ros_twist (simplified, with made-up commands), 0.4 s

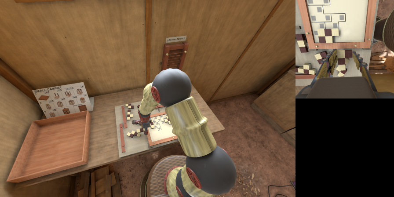R 433 131 93, -1 0 -100, -99 -10 1, 54. Base. Camera 53 180 969, 62 -11 -77, -18 -98 0

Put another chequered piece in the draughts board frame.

twist: {linear: {x: 0.186, y: -0.159, z: -0.004}, angular: {x: 0.02, y: 0.00, z: -0.03}}
gripper: {position: 0.046}
cmd_vel: {linear: {x: 0.000, y: 0.000}, angular: {z: 0.000}}
